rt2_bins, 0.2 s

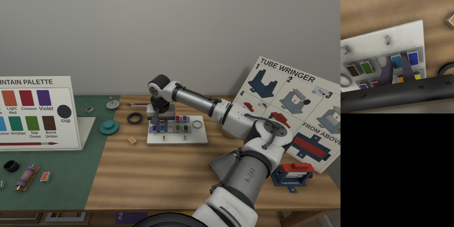R 734 36 35, 1 0 -100, -1 100 0, 20. Base. Head 0 45. Camera 250 0 603, 71 0 -71, 0 -100 0

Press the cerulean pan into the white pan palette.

0 128 128 130 129 129 128 174 128 128 128 128 128
